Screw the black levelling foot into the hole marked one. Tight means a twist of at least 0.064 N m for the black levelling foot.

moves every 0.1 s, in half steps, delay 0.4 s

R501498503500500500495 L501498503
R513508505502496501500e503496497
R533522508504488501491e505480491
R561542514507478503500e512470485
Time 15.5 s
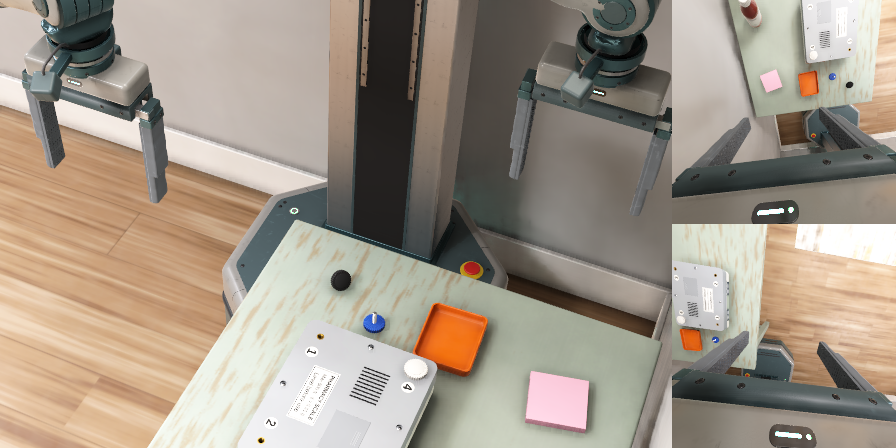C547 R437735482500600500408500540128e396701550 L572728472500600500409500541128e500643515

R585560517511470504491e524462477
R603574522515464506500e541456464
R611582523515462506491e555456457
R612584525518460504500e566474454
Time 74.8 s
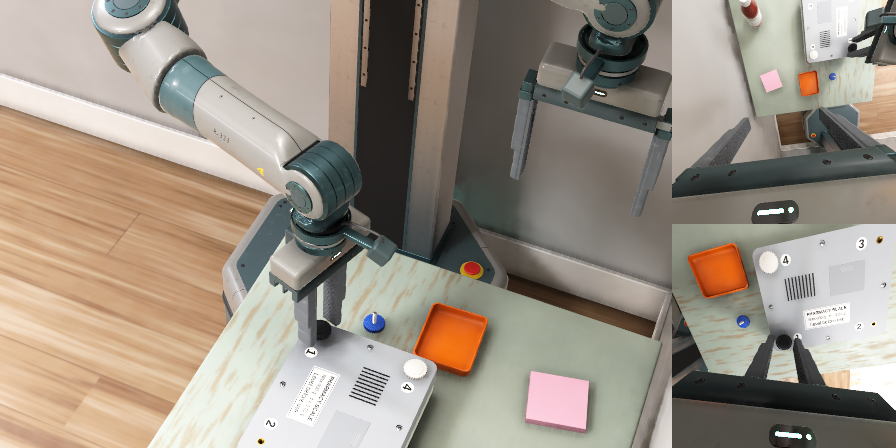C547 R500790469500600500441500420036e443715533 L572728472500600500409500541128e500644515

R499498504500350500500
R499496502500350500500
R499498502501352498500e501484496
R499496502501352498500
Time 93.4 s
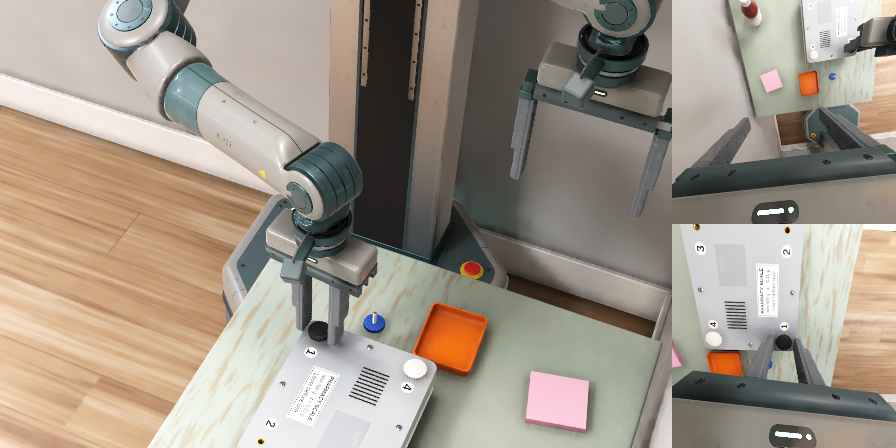C547 R499790470500600500409500541036e444720534 L572728472500600500409500541128e500644515

R499498502500352500500e501478492
R499498504500352500500
R499498504500352500500
R499496504500352500500
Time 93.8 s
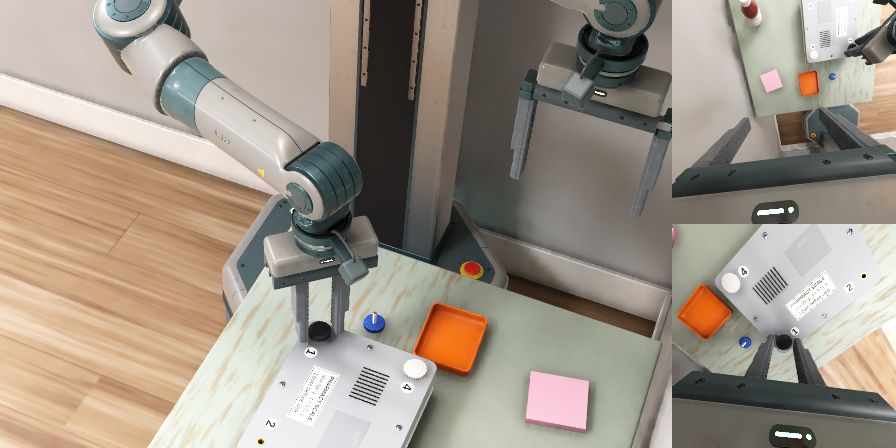C547 R500790470500600500408500460036e443717533 L572728472500600500409500541128e500643515

R499496502500352500500
R499498502500350500500e505482493
R499498502500350500500
R499498502500350500500
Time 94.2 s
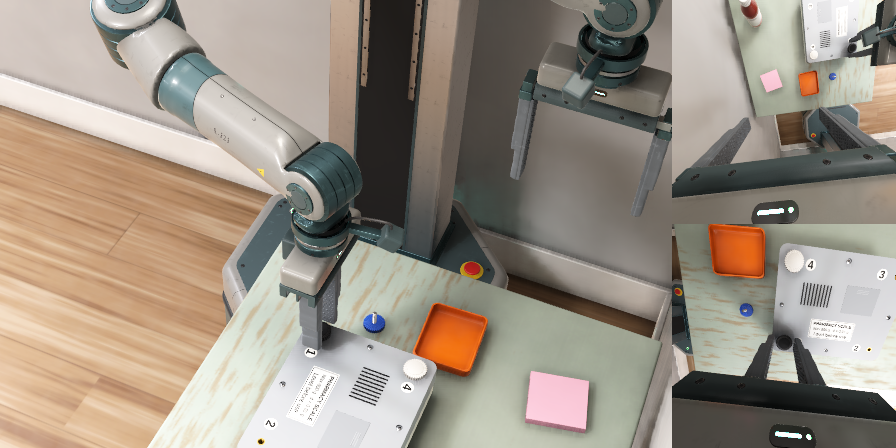C547 R499790469500600500467500406036e442713532 L572728472500600500409500540128e500644515

R499498504500352500500
R500498504500352500500
R500496504500352500500e504486495
R499496502500352500500
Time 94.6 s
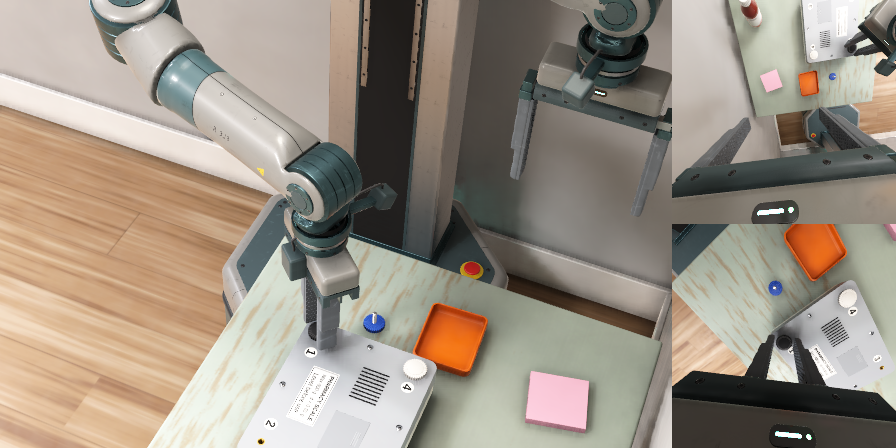C547 R500790469500600500538500408036e442711532 L572728472500600500409500541128e500644515

R499496502500352500500
R499498502501358498500
R499498504500396500500
hold
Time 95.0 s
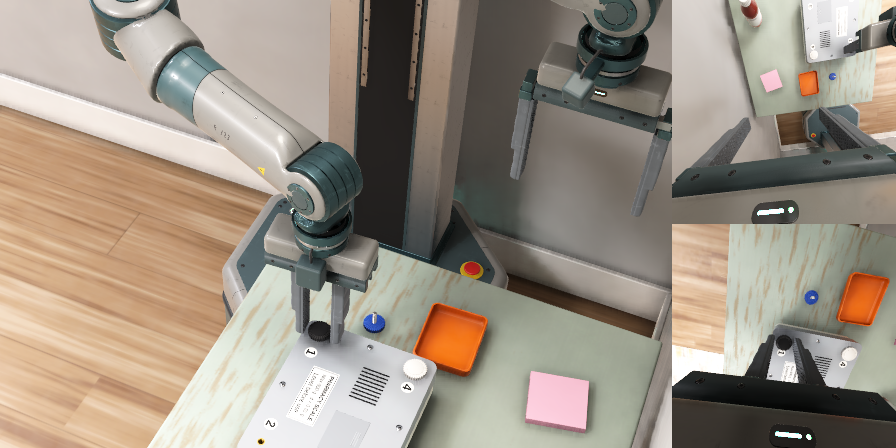C547 R500790470500600500594500465036e442709531 L572728472500600500409500541128e500644515

R499498504500476500500
hold
hold
hold
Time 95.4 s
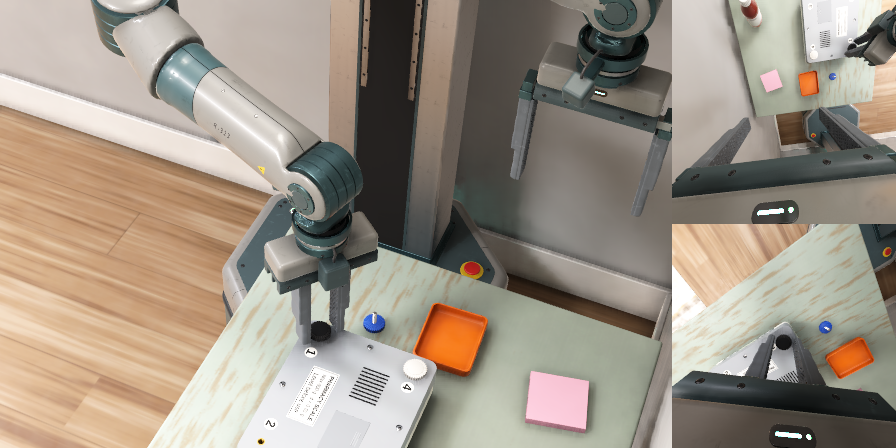C547 R500790469500600500587500550036e442707531 L572728472500600500409500541128e500644515

hold
R499498502500546500490e507500498
R499498502500592500500
R499498502500630500500
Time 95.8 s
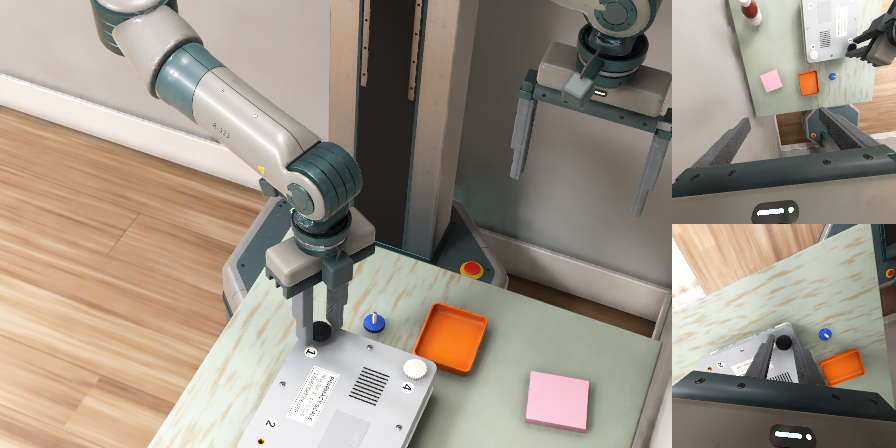C547 R499790470500600500581500558036e442707531 L572728472500600500409500541128e500644515

R499498502498644499500
R499498502498648499496e504512500
R499498502500648500500
R499498502500648500500
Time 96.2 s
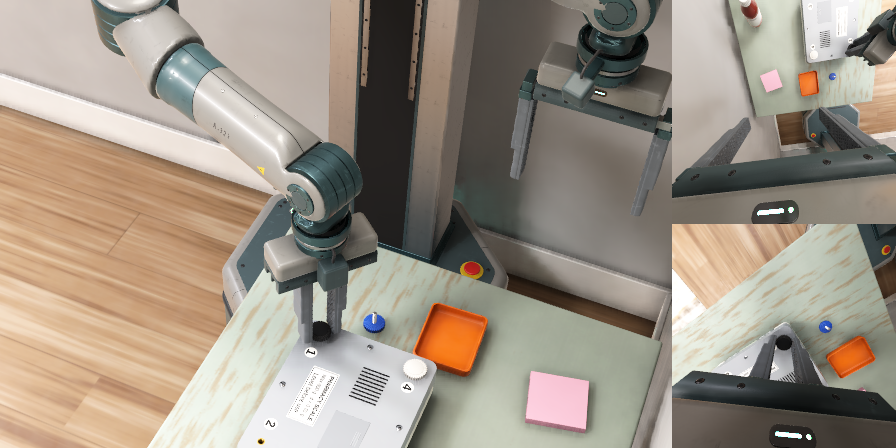C547 R499790470500600500594500533029e443707531 L572728472500600500409500541128e500644515

R499498502499648502500e505512504
R499498502499650502500
R499498502499650502500
R499498504500650500500e506512500
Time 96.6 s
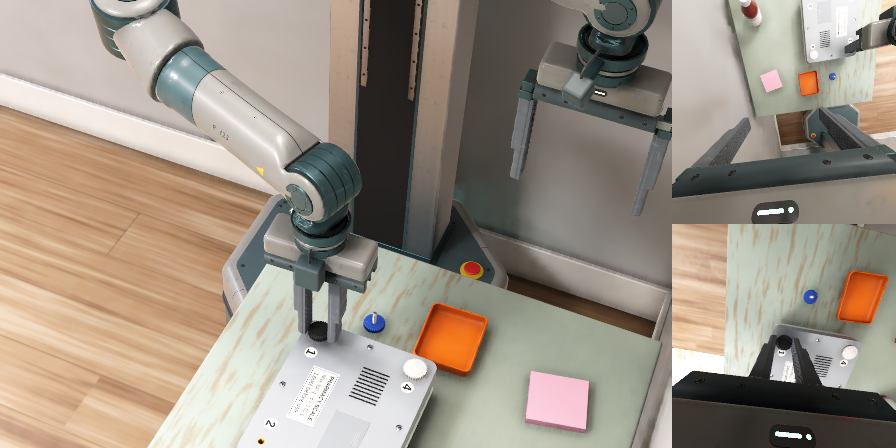C547 R500790470500600500589500454029e442709531 L572728472500600500409500541128e500644515

R499498504500648500500
R499498504500648500500
R499498504500648500500
R499498504500650500500
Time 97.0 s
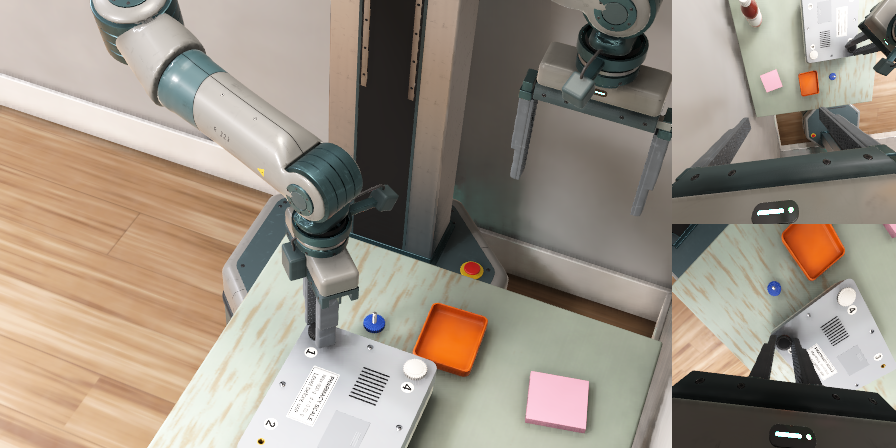C547 R500790469500600500526500403029e443711532 L572728472500600500409500541128e500644515

R499498504500650500500e507516503
R499498504500650500500
R499498504500648500500
R499498504500648500500
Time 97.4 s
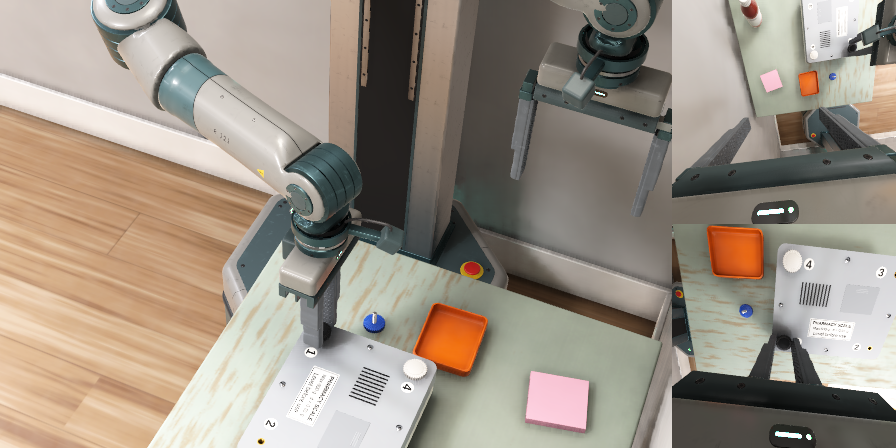C547 R500790469500600500456500410029e443714532 L572728472500600500409500541128e500644515

R499498504500648500500
R500498504500648500500e511520504
R500498504500650500500
R500498504500650500500
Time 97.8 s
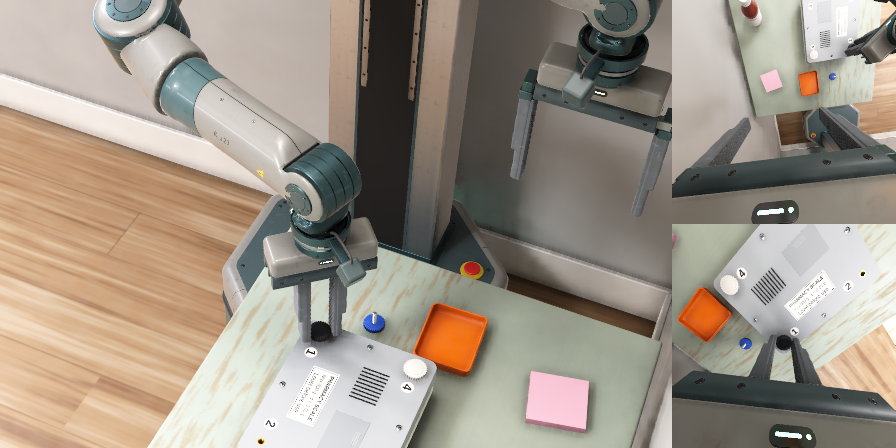C547 R500790469500600500402500482029e443717533 L572728472500600500409500541128e500643515

R500498504500650500500
R500498504500648500500e515522506
R500498504500648500500
R500498504500648500500
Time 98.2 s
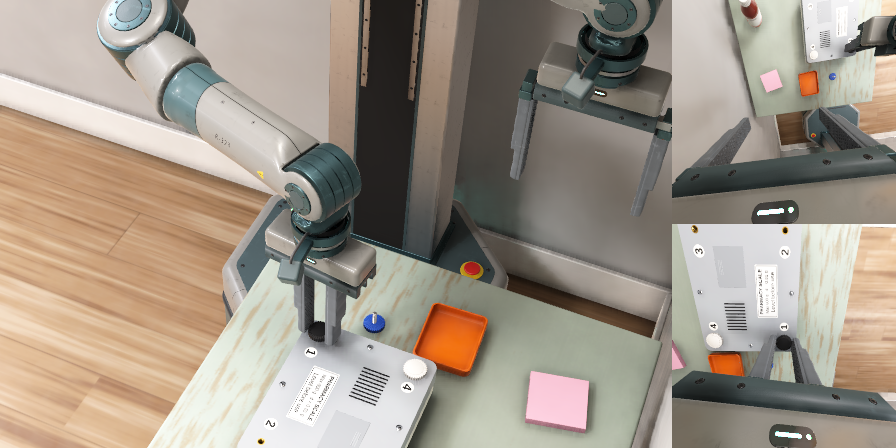C547 R499790469500600500420500561029e444720534 L572728472500600500409500541128e500643515

R500498504500634500500
R500498504500558500500e508508501
R501498503500468500510
R501498503501398498507
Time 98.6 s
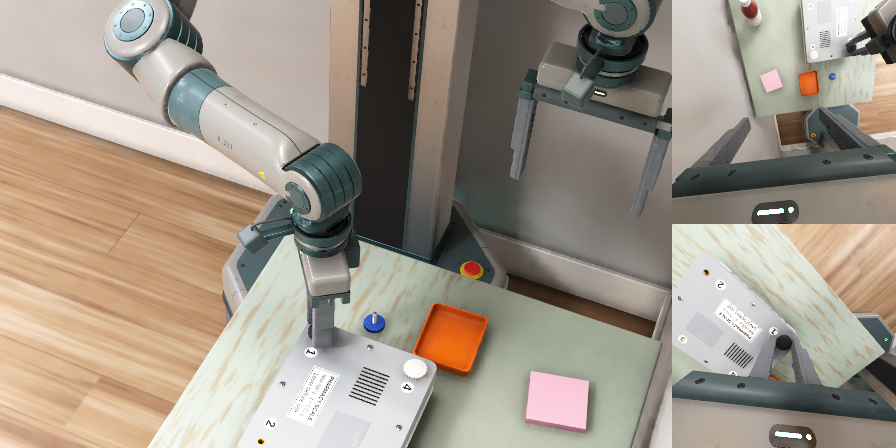C547 R499790469500600500491500600029e446724536 L572728472500600500409500541128e500643515

R499498502501366498500
R497498503501356498500e489470489
R497496503500352500500
R497496503500352500500
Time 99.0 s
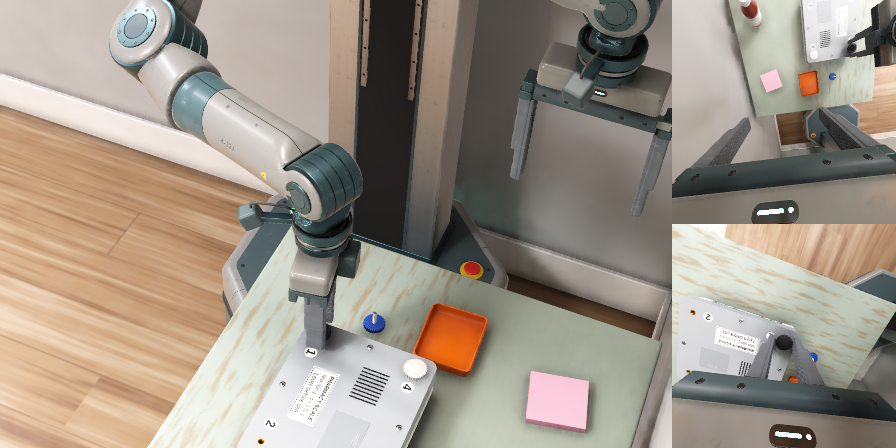C547 R500791470499600500516500599039e447727536 L572728472500600500409500540128e500644515

R499498504500352500500
R499496502500352500500e497474490
R501498503500352500500
R499496502500350500500
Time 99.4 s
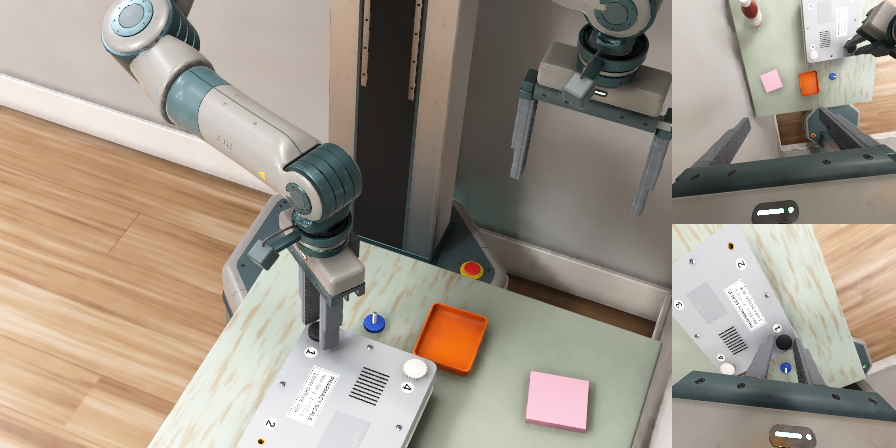C547 R500791470500600500441500581036e445723535 L572728472500600500409500541128e500644515

R499498502500350500500
R499498504502352501500e501476492
R499498504500352500500
R499496504500352500500
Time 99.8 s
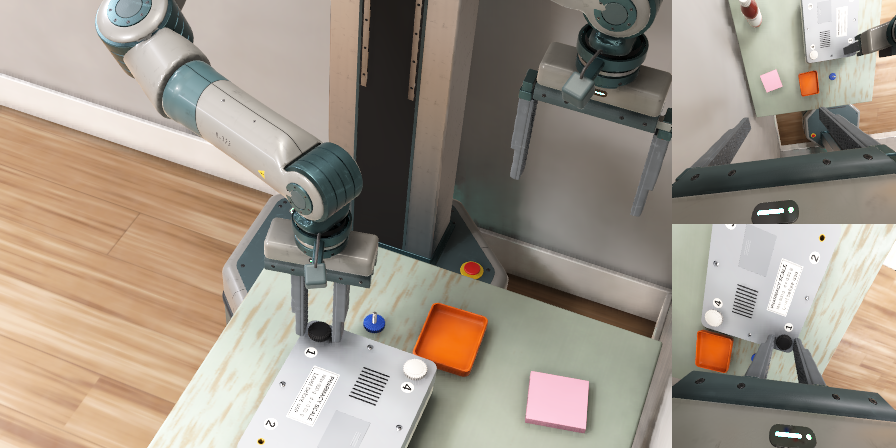C547 R500790469500600500401500512036e444719534 L572728472500600500409500541128e500644515

R499498504500352500500
R499496502500352500500
R499498502500350500500e505480493
R501498503500350500500
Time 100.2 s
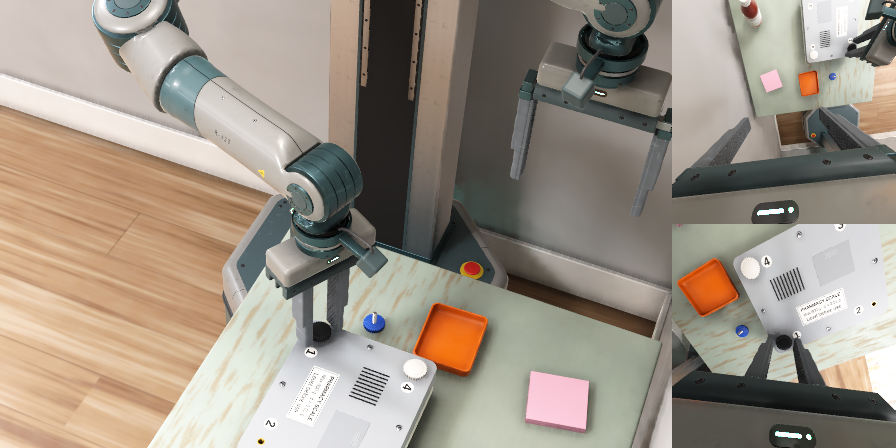C547 R499791470500600500424500435036e443715533 L572728472500600500409500541128e500644515

R499498502500350500500
R499496504500352500500
R499496504500352500500
R499498504500352500500e505486493
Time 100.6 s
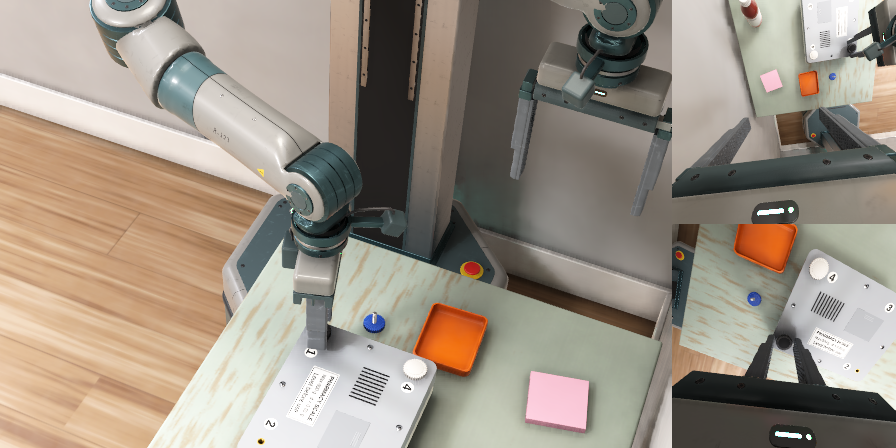C547 R499790470500600500487500401036e443713532 L572728472500600500409500541128e500644515

R499498502500352500500
R499498502500352500500
R499496502500352500500
R501496503501350498500
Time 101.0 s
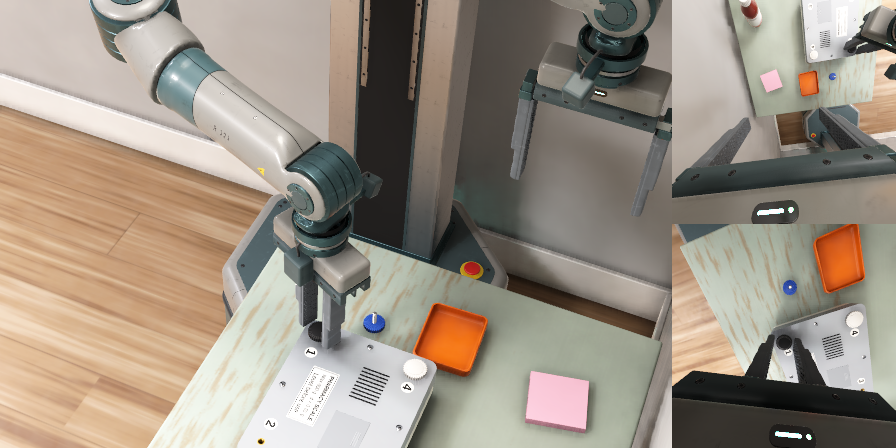C547 R499790470500600500572500430036e442710532 L572728472500600500409500541128e500643515

R501498503501358498500e506490496
R499498504500396500500
hold
hold
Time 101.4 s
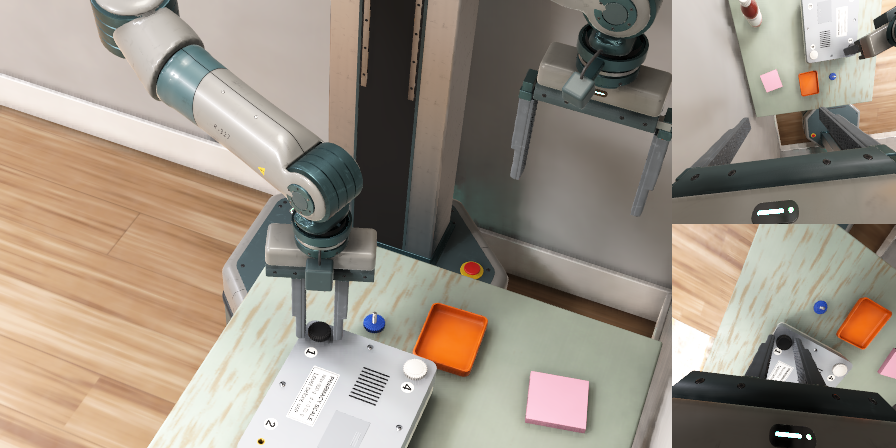C547 R499790469499600500600501505036e442708531 L572728472500600500409500540128e500644515

hold
R499498502500498500500
hold
hold
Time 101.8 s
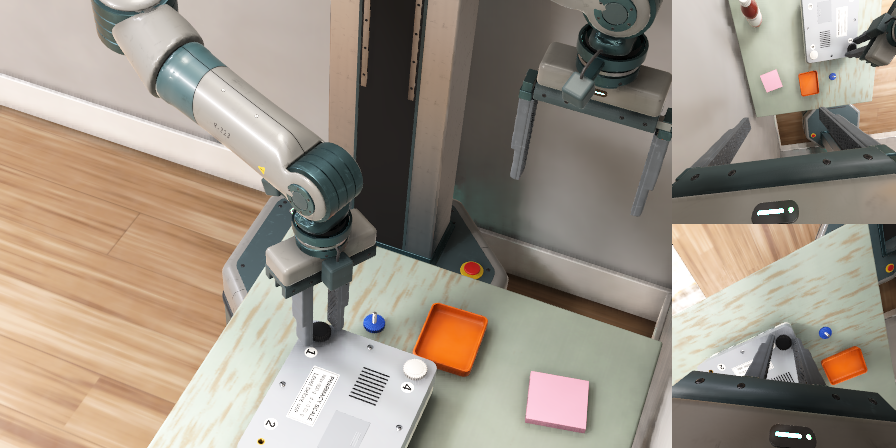C547 R500790470500600500583500555036e442707531 L572728472500600500409500541128e500644515

hold
R499498504500546500490
R499498504500592500500
R499498504500628500500
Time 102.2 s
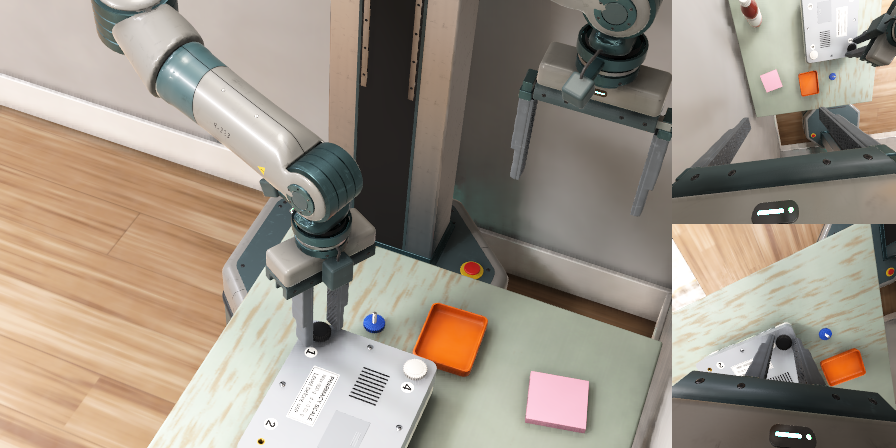C547 R500790469500600500582500558036e442706531 L572728472500600500409500541128e500644515

R499498504500642500500e504510501
R499498504498646499496
R499498504498644499500
R499498504500618500500
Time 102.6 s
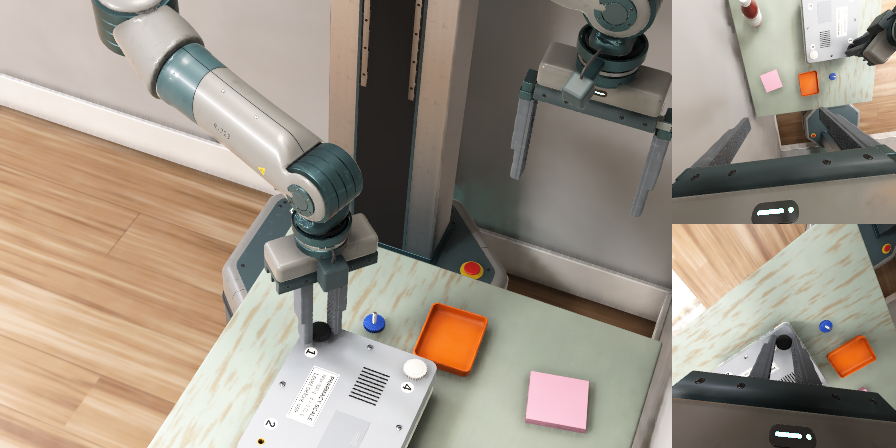C547 R500790469500600500595500533029e443707531 L572728472500600500409500541128e500644515

R500498504500590500500
R500498504500566500500
R500498504500554500500
R500498504500550500500
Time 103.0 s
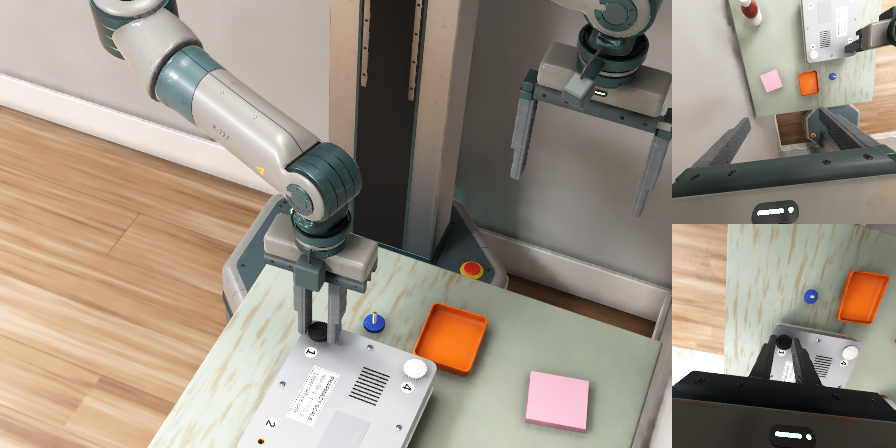C547 R499791469500600500589500455029e442709531 L572728472500600500409500540128e500644515

R500498504500554500500e507500498
R499498504500580500500
R499498504500610500500
R499498504500632500500
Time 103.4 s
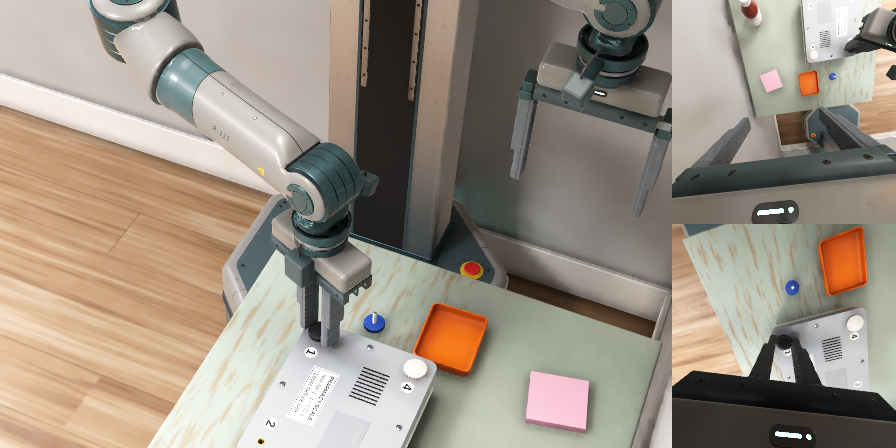C547 R499791469500600500568500427029e442710532 L572728472500600500409500541128e500644515

R499498504500642500500e508514501
R499498502500646500500
R499498502500648500500
R499498502500648500500
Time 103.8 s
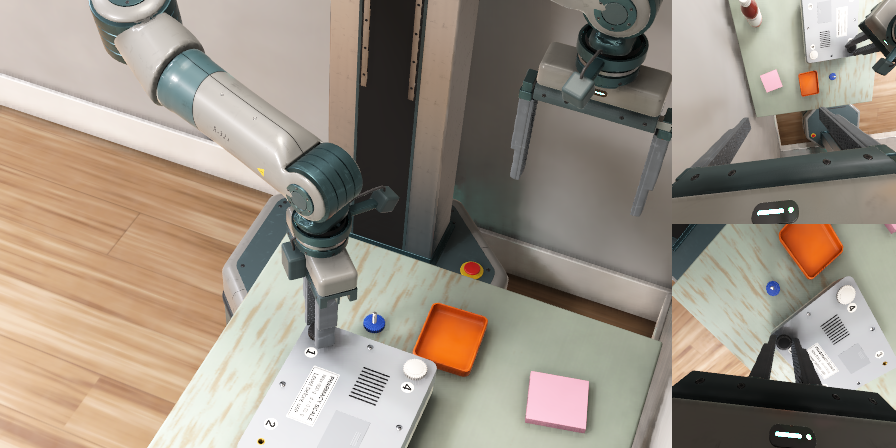C547 R499791469500600500524500403029e442711532 L572728472500600500409500541128e500644515

R499498502498650499500e505518504
R499498502498650499500
R499498502498650499500
R499498504500648500500
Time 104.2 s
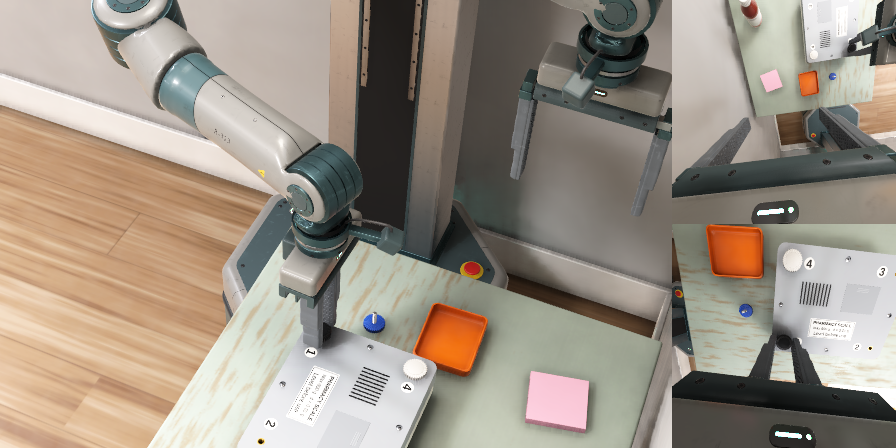C547 R499791469500600500447500415029e443713532 L572728472500600500409500540128e500644515

R499498504500648500500e509520505
R499498504500648500500
R499498504500648500500
R499498504500648500500
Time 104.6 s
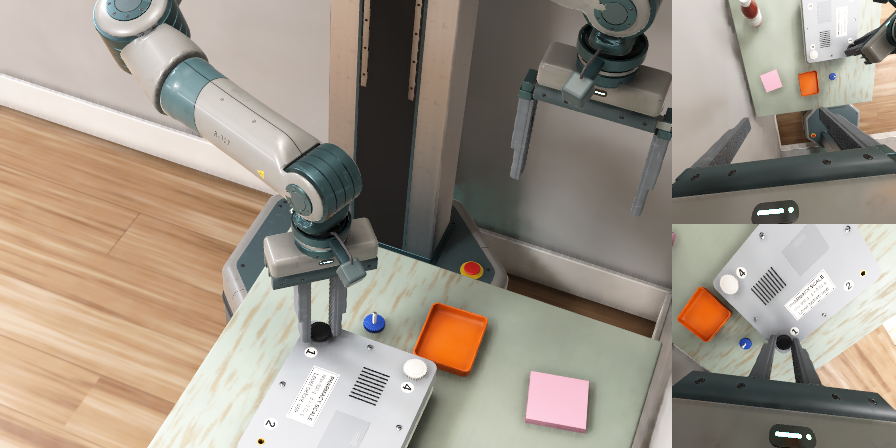C547 R500791469500600500404500472029e443717533 L572728472500600500409500541128e500644515

R499498504500648500500e511520504
R499498504500650500500
R499498504500650500500
R499498504500650500500
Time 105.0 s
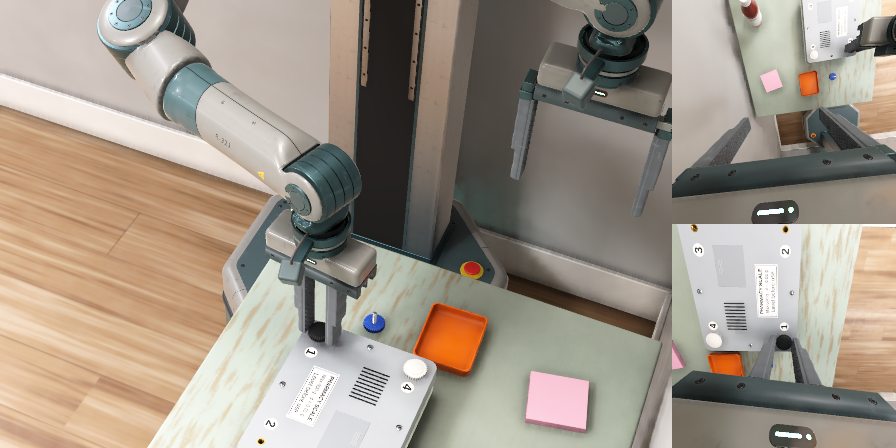C547 R500791469500600500420500560029e444720534 L572728472500600500409500540128e500643515

R499498504500634500500
R499498504500556500500e508506501
R499498504500468500510
R499498504500398500507
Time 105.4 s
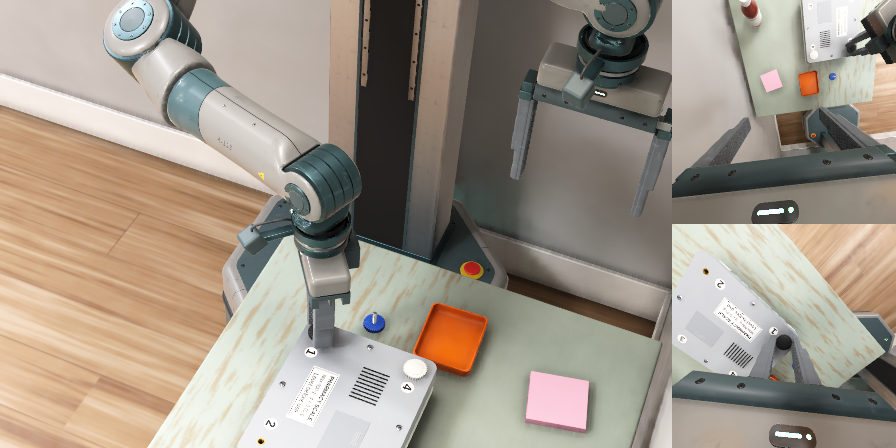C547 R500791469500600500491500600029e445724536 L572728472500600500409500541128e500644515

R499496502500366500500
R499498502500356500500e493470489
R499496502500352500500
R499498504500352500500
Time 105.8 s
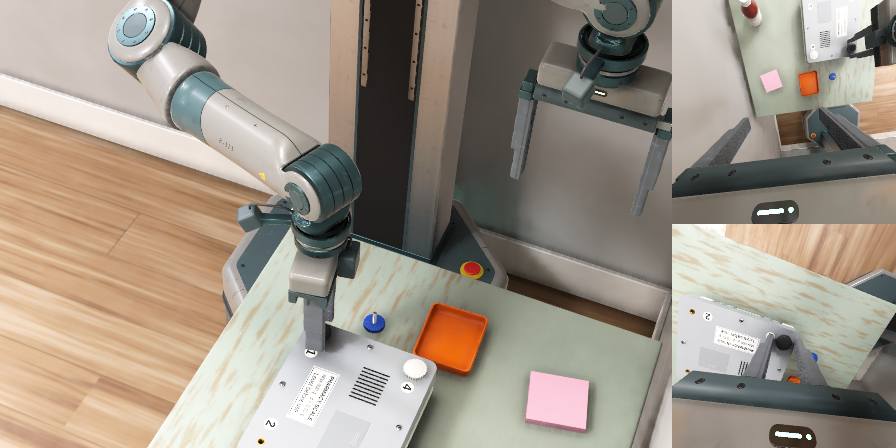C547 R500791470500600500516500599036e447726536 L572728472500600500409500541128e500644515

R499498504500352500500
R499498504500352500500e495474490
R501496503502352501500
R501496503502350501500
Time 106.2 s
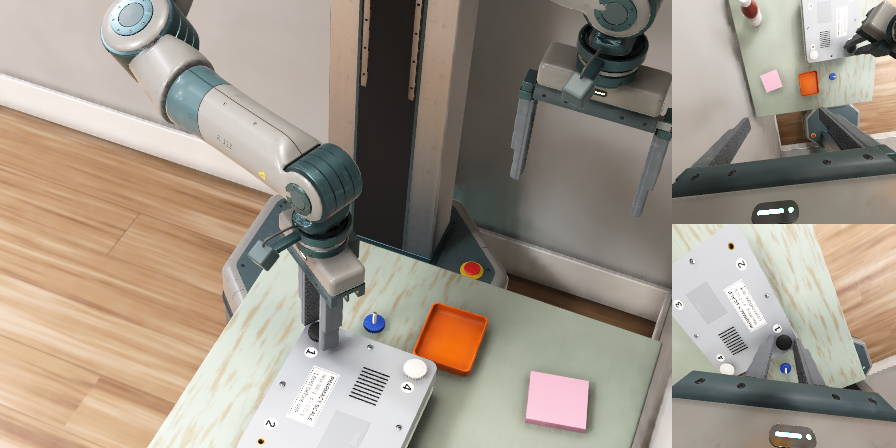C547 R499791469500600500441500581036e445722535 L572728472500600500409500541128e500643515

R501496503500350500500
R499498502500352500500
R499498504501352498500e498478493
R499498504500352500500
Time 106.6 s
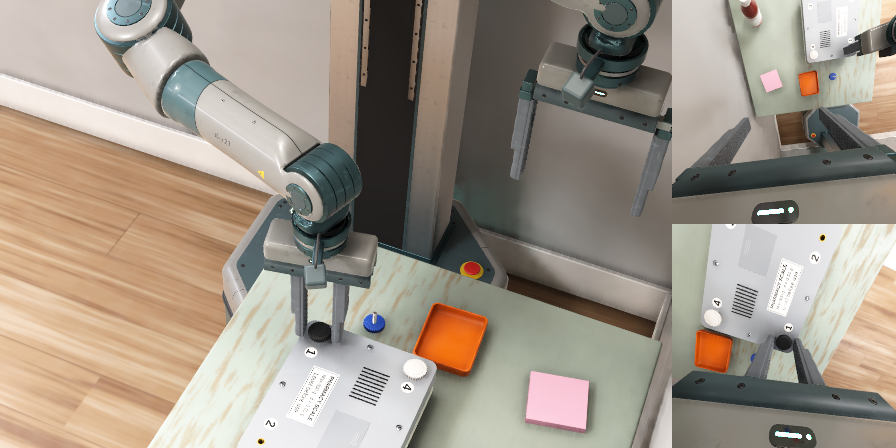C547 R499791469499600500401499511036e443718534 L572728472500600500409500540128e500644515

R499498504500352500500
R499496502500350500500
R499496502500350500500
R499498502500350500500e504484495
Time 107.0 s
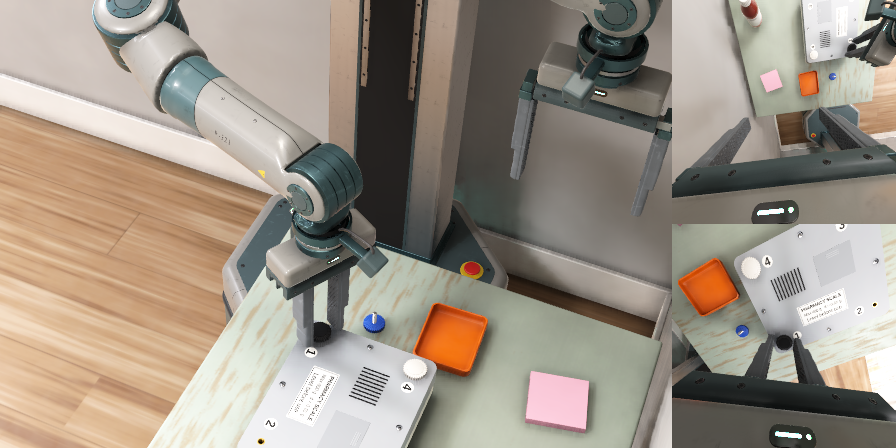C547 R500791470500600500425500434036e443715533 L572728472500600500409500541128e500644515

R499498504500352500500
R499498504500352500500
R499496502500352500500
R499498502500352500500e504486495
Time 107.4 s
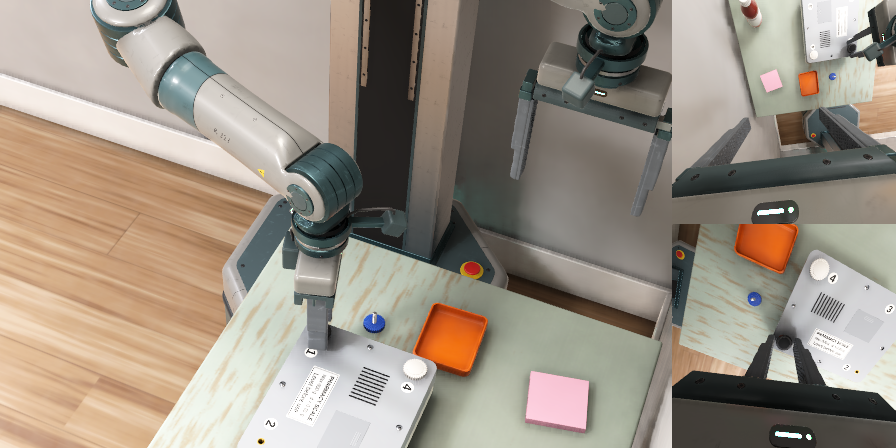C547 R500791469500600500498500400036e443713532 L572728472500600500409500541128e500644515

R499496502500352500500
R499498504500352500500
R499496504501350498500
R499498504501350498500e504488495
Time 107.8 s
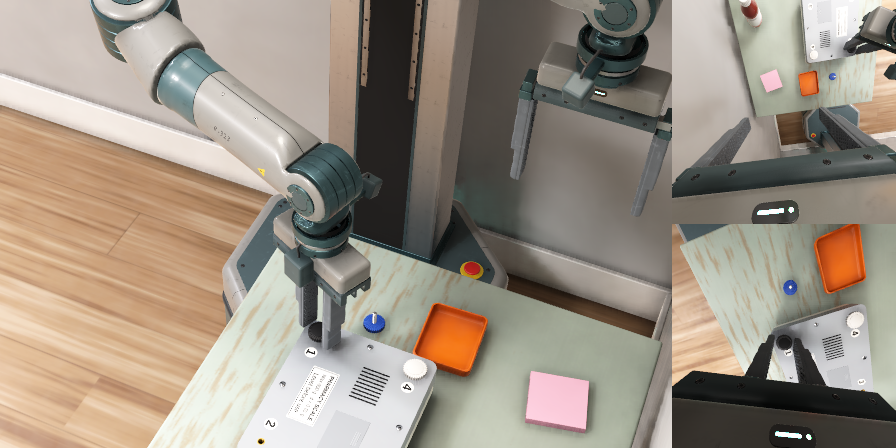C547 R500791469500600500572500431036e443710532 L572728472500600500409500541128e500644515

R499498502500358500500
R499498502500398500500
R501498503500442500500
hold
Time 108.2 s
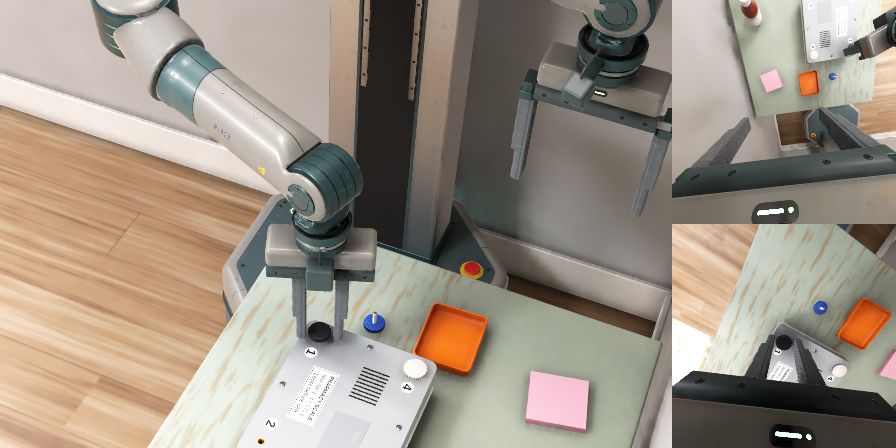C547 R500791470500600500600500506036e442708531 L572728472500600500409500541128e500644515

hold
hold
hold
R499496504500546500490
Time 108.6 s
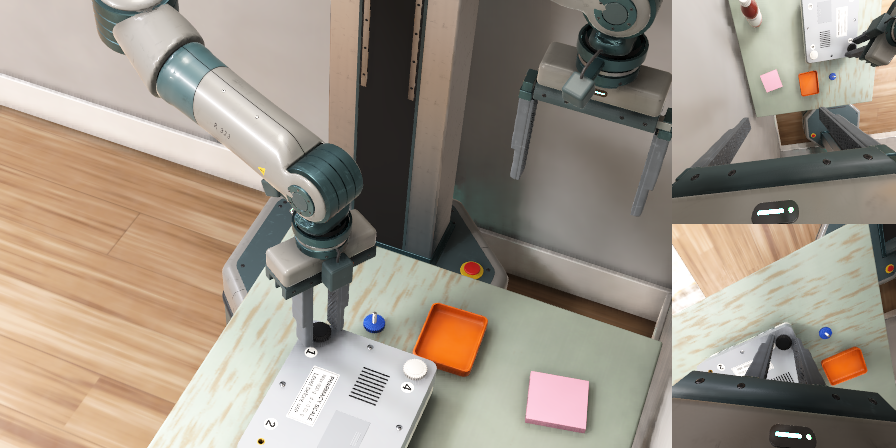C547 R500791469500600500582500557036e443706531 L572728472500600500409500541128e500644515

R499498504500592500500
R499498504500628500500
R499498504500642500500e504510501
R499498504500648500500
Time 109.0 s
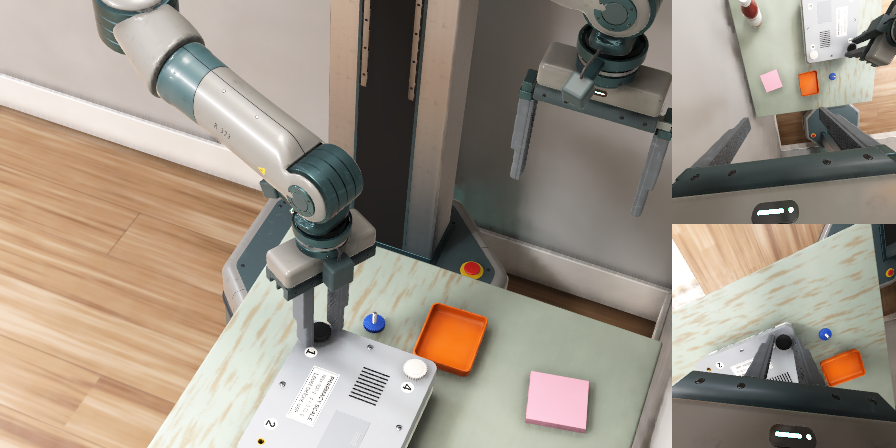C547 R500791469500600500582500558036e443706531 L572728472500600500409500541128e500644515

R499498502497648501500
R499498502499648502500
R499498502499648502496e505512504
R499498502500650500500
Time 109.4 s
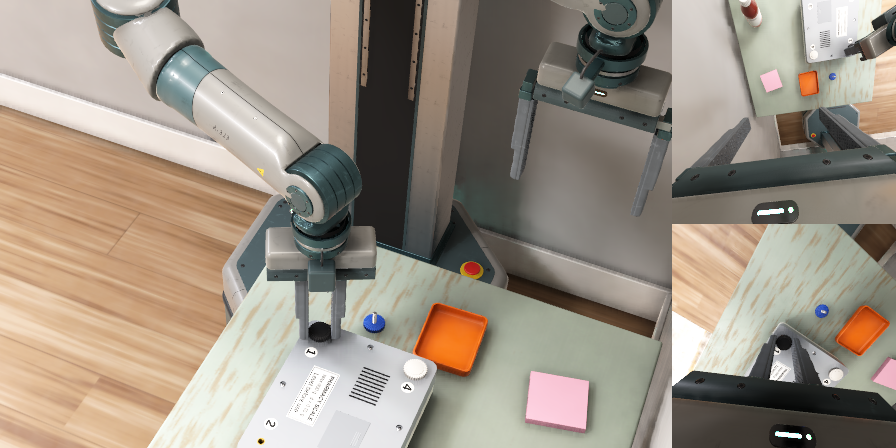C547 R500791470500600501600500504029e443708531 L572728472500600500409500541128e500644515

R499498504500650500500
R499498504500650500500
R499498504500648500500e506514502
R499498504500648500500
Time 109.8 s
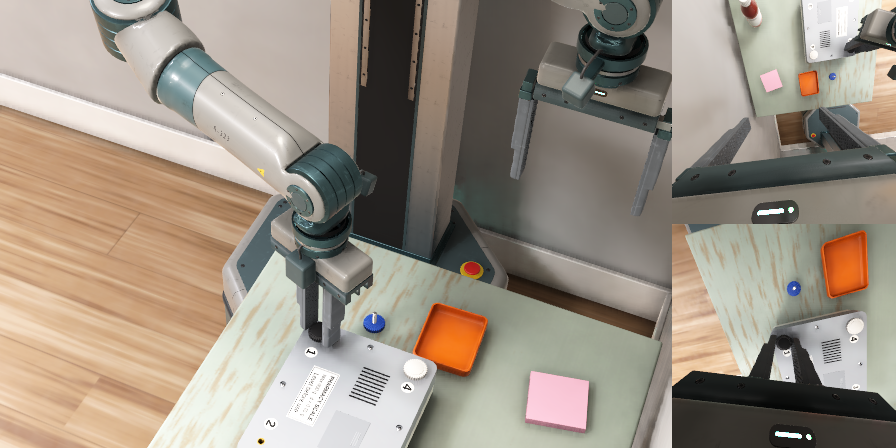C547 R500791470500600500563500422029e443710531 L572728472500600500409500541128e500644515

R499498504500648500500
R499498504500650500500
R499498504500650500500e507516503
R499498504500650500500
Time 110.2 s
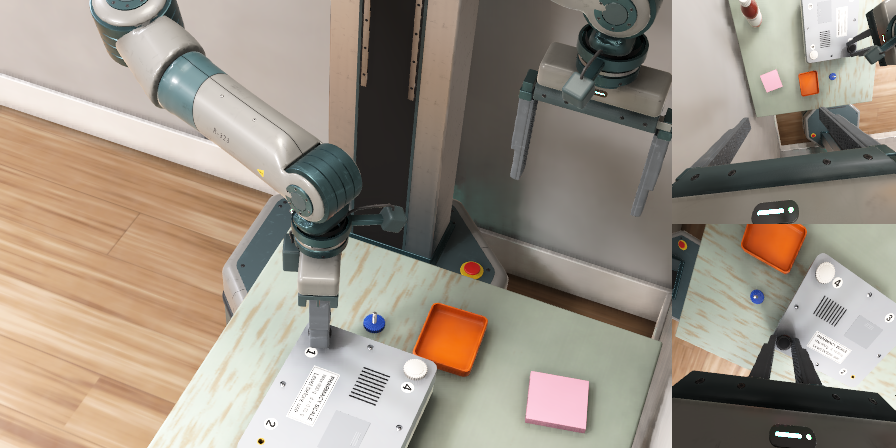C547 R500791469500600500485500401029e442712532 L572728472500600500409500541128e500644515

R499498504500648500500
R499498504500648500500
R499498504500648500500e512518502
R499498504500650500500
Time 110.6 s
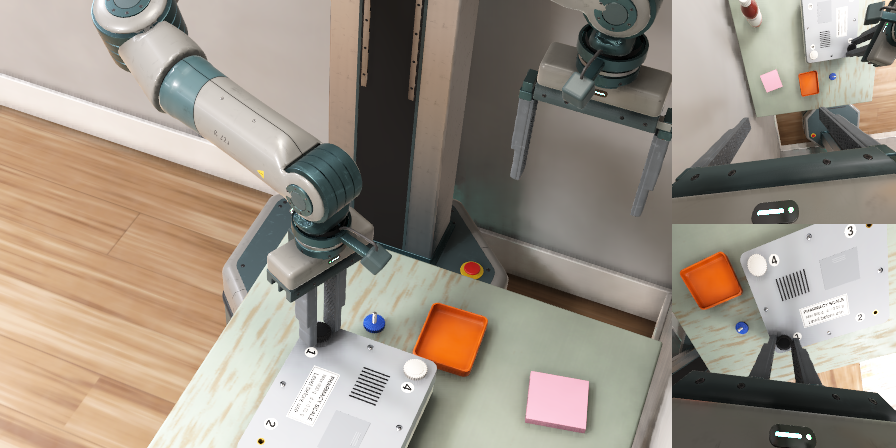C547 R500791469500600500423500436029e443715533 L572728472500600500409500541128e500644515

R499498504500650500500
R499498504500650500500
R499498504500644500500e511520504
R499498504500618500500
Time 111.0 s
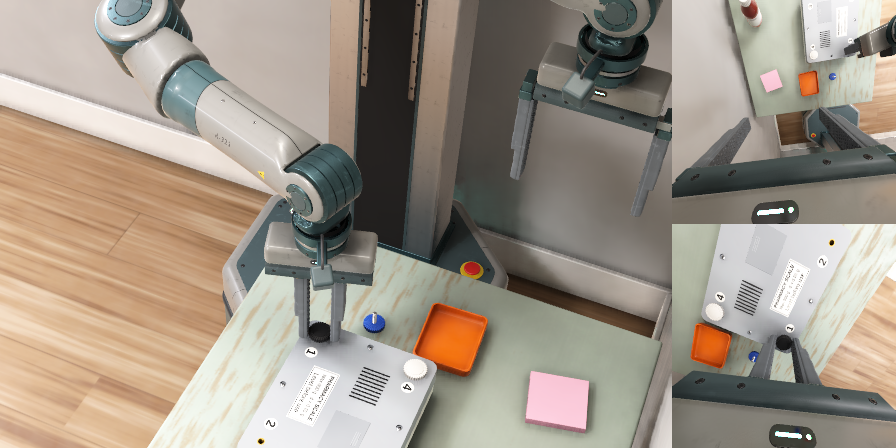C547 R500791469500600500401500513029e444718534 L572728472500600500409500541128e500644515

R499498504500588500500
R499498504500566500500
R499498504500554500500
R499498504500550500500
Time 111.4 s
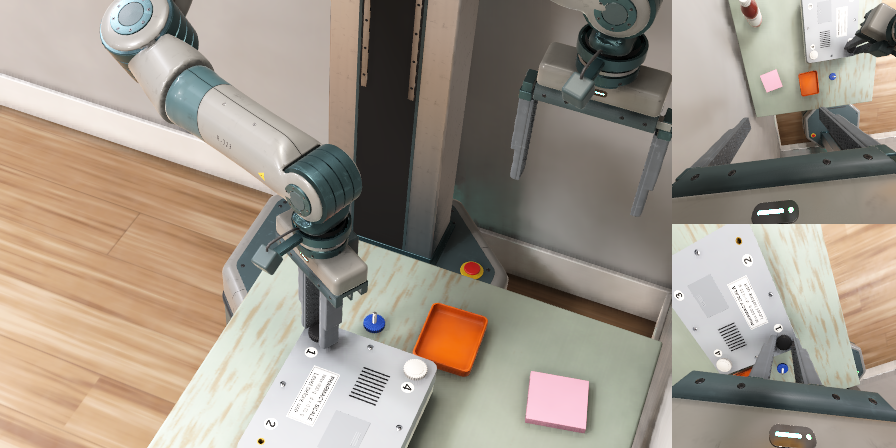C547 R500791469500600500442500582029e445722535 L572728472500600500409500541128e500644515

R499498504500554500500
R499498504500580500500
R499498504500594500500e514514503
R499498504500540500500
